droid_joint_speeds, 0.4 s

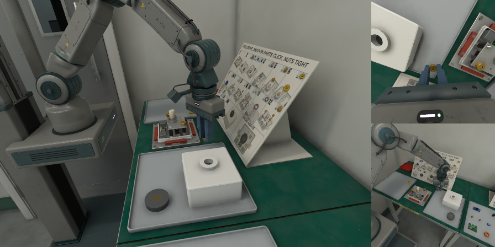R joints 5 38 -32 96 24 52 -76, 533 -252 66, 0 0 -100, -49 87 0, 17. Torso joints 448. Base. Camera 447 -750 376, 6 88 -47, 99 -11 -9

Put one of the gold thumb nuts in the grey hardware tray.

[-0.09, 0.30, -0.20, -0.10, 0.33, -0.01, 0.86, 1.00, 0.001, 0.000, 0.000, 0.000]
